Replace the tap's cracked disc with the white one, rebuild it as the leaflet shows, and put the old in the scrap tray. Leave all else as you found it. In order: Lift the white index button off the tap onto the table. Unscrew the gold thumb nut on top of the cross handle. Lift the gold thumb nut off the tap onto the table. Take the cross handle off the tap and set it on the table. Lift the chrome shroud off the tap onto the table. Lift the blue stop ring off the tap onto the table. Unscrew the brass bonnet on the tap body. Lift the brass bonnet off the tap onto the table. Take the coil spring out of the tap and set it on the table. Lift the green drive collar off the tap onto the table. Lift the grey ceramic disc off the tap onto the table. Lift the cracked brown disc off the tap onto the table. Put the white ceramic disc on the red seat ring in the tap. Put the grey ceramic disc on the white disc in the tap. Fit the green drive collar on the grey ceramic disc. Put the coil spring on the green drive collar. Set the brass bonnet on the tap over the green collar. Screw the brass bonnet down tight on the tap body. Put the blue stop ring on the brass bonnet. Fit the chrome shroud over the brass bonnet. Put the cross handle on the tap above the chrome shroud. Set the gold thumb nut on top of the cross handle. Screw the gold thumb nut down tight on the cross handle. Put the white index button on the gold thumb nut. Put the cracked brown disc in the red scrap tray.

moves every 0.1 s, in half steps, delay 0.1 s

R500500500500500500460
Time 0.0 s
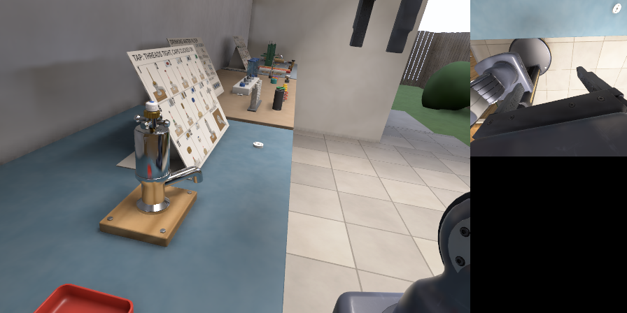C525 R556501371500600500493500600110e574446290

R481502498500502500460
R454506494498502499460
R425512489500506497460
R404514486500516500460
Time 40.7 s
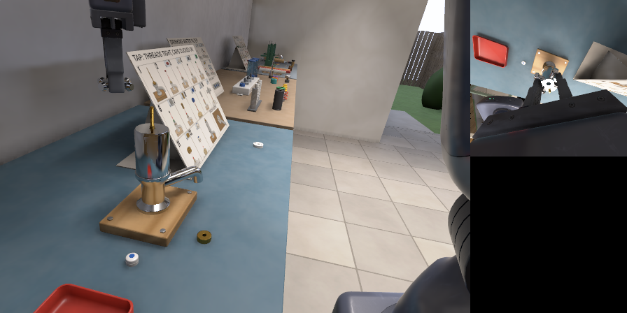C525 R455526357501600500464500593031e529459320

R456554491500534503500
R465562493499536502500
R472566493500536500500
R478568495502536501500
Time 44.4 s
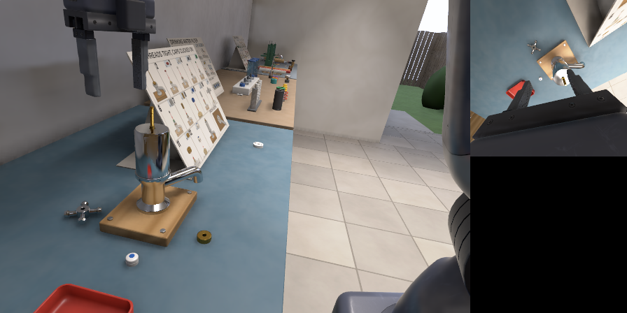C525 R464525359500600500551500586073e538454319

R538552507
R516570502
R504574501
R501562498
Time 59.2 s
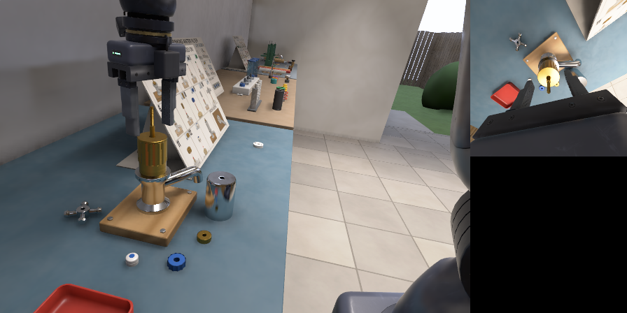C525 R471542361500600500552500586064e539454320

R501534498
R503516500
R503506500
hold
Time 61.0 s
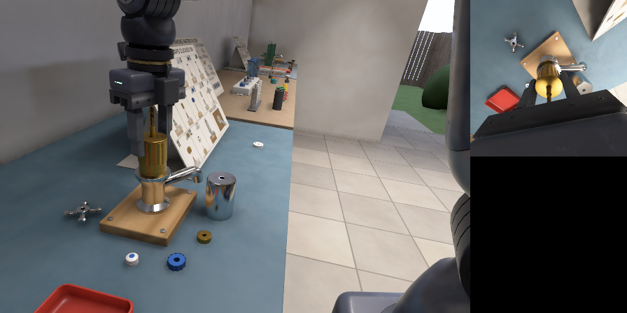C525 R471549360500600500548500588048e536456321

R502498501500390500500
R502498501500388500500
R500498503500388500500
R500498503500390500500
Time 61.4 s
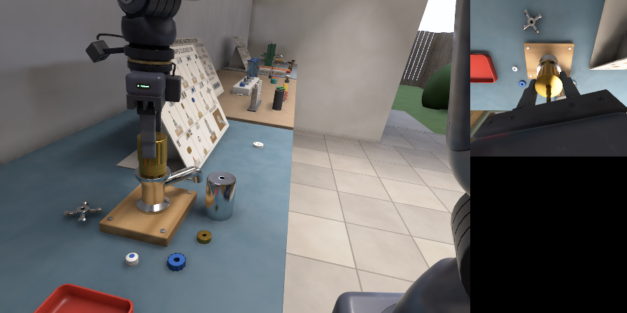C525 R471549360500600500469500595047e536456321

R500498503500390500500
R500498503500390500500
R500498503500390500500
R500498503500388500500
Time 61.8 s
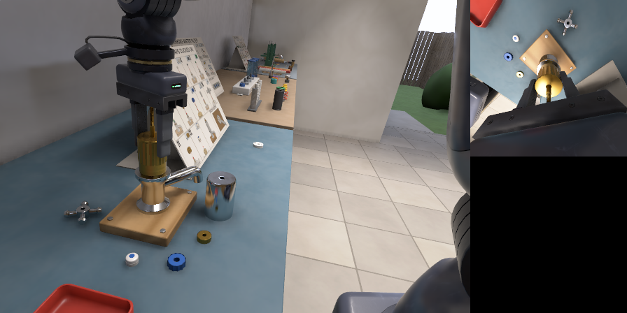C525 R471549360500600500414500551047e536456321

R500498503500388500500
R499498504498390499500
R498498503498390499500
R498498503500396500500
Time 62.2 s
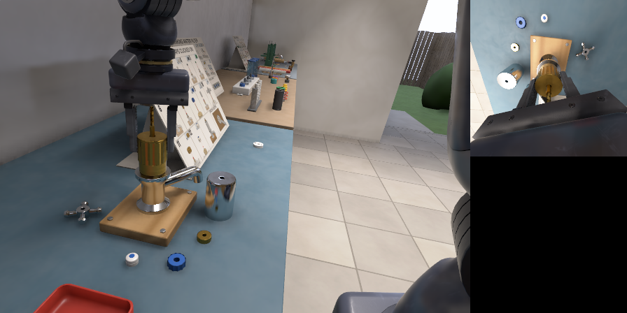C525 R471549360500600500405500470047e536455321

R498498503500436500500
hold
hold
R498498503500500500500
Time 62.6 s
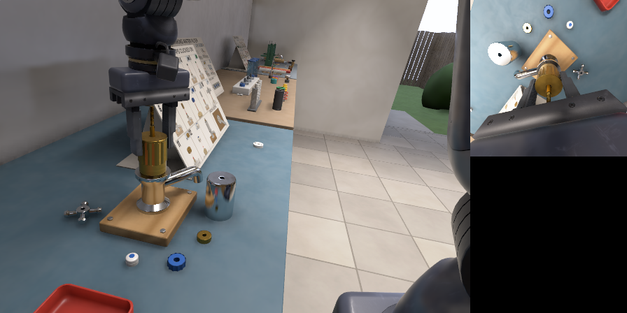C525 R471549360500600500430500428047e537455321

hold
R498498503500500500510
R498498503500500500509
hold
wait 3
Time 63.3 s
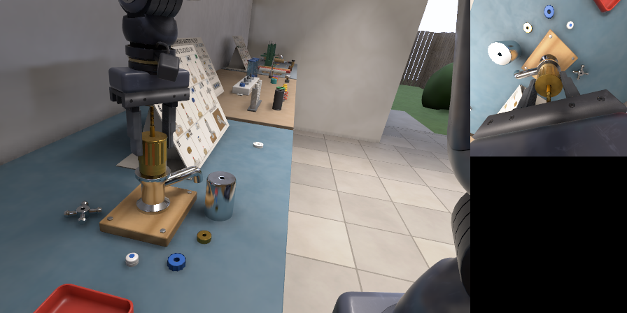C525 R471549360500600500431500428047e537455321

hold
hold
R504500498500508500500
R504500498500546500500
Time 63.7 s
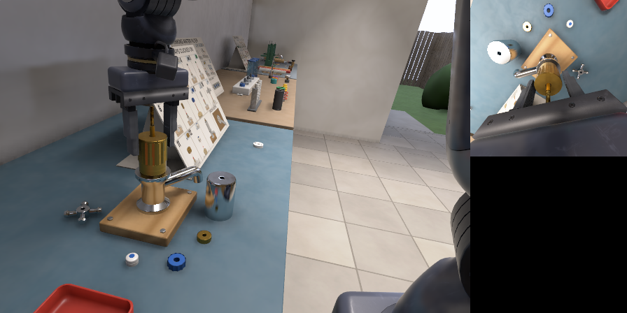C525 R471549361500600500430500428056e536456321

R501498498500584500500
R500498500500602500500
R500500500500606500500
R500500500500606500500
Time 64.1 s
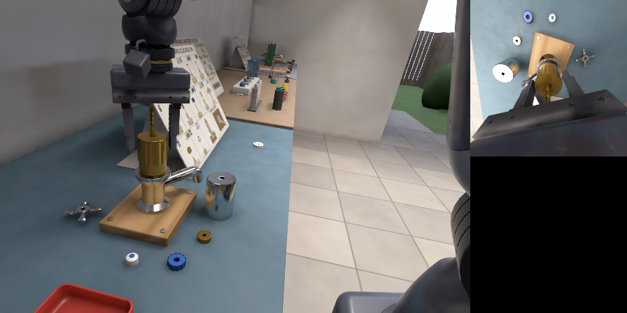C525 R471549360500600500402500483056e536456321

R501500498500604500500
R503498500500606500500
R503498500500606500500
R500498500500608500500
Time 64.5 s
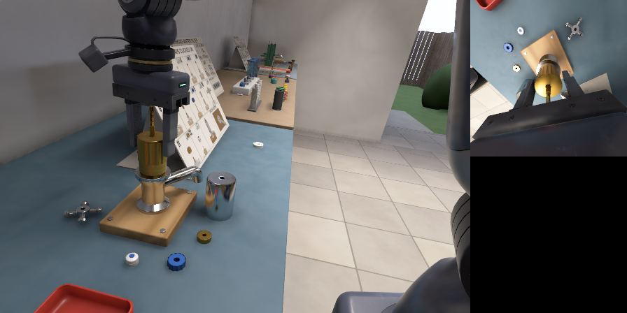C525 R471549360500600500419500558056e537455321

R500500500501606498500
R500500500501604498500
R501500498500604500500
R503500500500606500500
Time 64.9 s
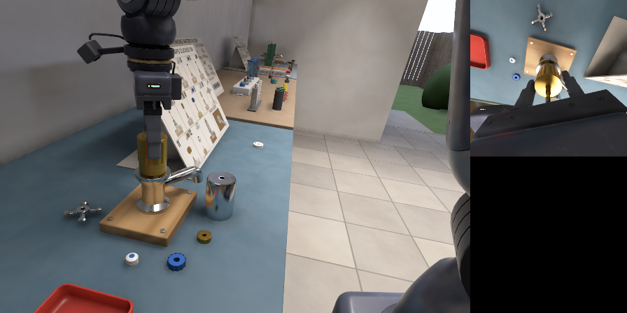C525 R471549360500600500485500599056e536456321

R502498501502608501500
R500498500502606501500
R501498498500604500500
R503500500500604500500
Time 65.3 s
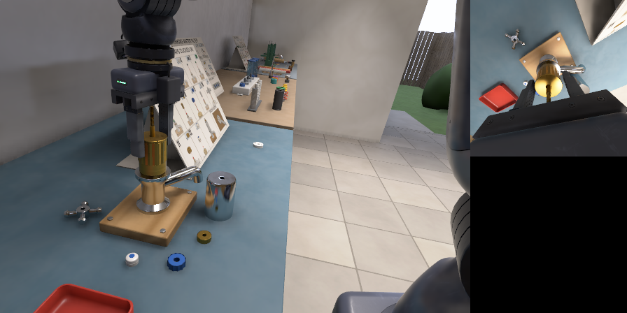C525 R471549360500600500553500585056e536455321

R502500501500606500500
R500500500500608500500
R500500500502604501500
R501498498502604501500
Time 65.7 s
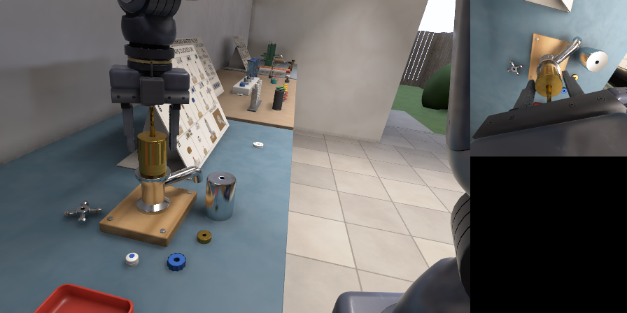C525 R471549360500600500599500512056e536456321

R501498498500608500500
R501498498500606500500
R502500501500606500500
R502500501502604501500
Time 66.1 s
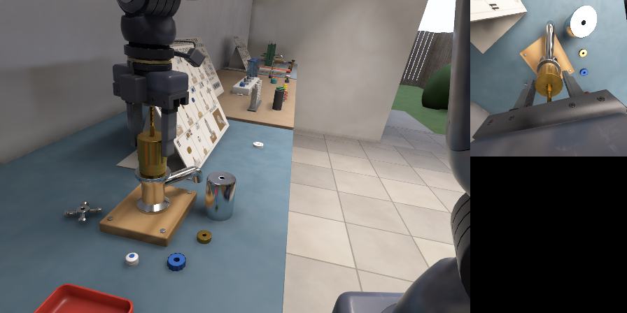C525 R471549360500600500584500445056e536456321

R500500500502604501500
R501498498500604500500
R501498498500598500500
R502500501500562500500
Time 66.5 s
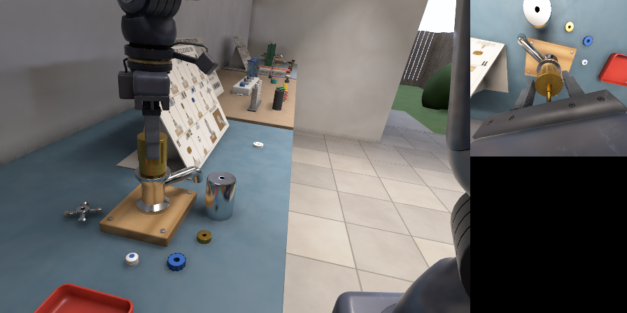C525 R471549360500600500520500402056e536456321

R503500500500522500500
hold
R500498500500500500460
R500498500500498500460
